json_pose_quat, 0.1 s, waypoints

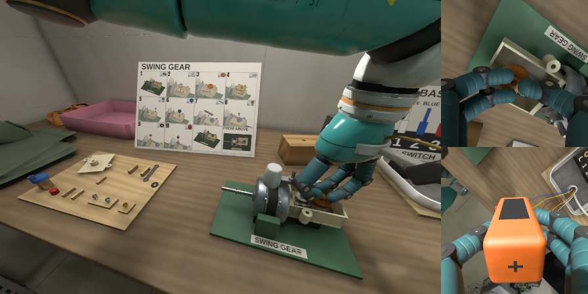R 335 -332 327, -1 0 -100, 67 -74 0, 36, tips 0 -26 145, 12 26 146, -12 26 146. L 382 -147 80, 1 0 -100, -33 94 0, 2, tips 0 12 130, 12 -9 131, -12 -5 130. Base. Head 5 32. Camera 197 8 287, 84 8 -53, 9 -100 0
{"right": {"position": [0.335, -0.332, 0.327], "rotation": [0.001, 0.933, 0.360, -0.004], "gripper": 0.036, "thumb": [0.000, -0.026, 0.145], "index": [0.012, 0.026, 0.146], "middle": [-0.012, 0.026, 0.146]}, "left": {"position": [0.382, -0.147, 0.080], "rotation": [0.005, -0.168, 0.986, 0.000], "gripper": 0.002, "thumb": [0.000, 0.012, 0.130], "index": [0.012, -0.009, 0.131], "middle": [-0.012, -0.005, 0.130]}, "base": [0.000, 0.000, 0.000], "head": [0.094, 0.560]}

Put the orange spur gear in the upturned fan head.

{"right": {"position": [0.335, -0.332, 0.329], "gripper": 0.021, "thumb": [0.000, 0.004, 0.132], "index": [0.012, 0.002, 0.138], "middle": [-0.012, 0.001, 0.137]}, "left": {"position": [0.383, -0.149, 0.076], "rotation": [0.001, -0.167, 0.986, 0.004], "gripper": 0.000, "thumb": [0.000, 0.010, 0.128], "index": [0.012, -0.006, 0.130], "middle": [-0.012, -0.004, 0.130]}, "head": [0.081, 0.543]}
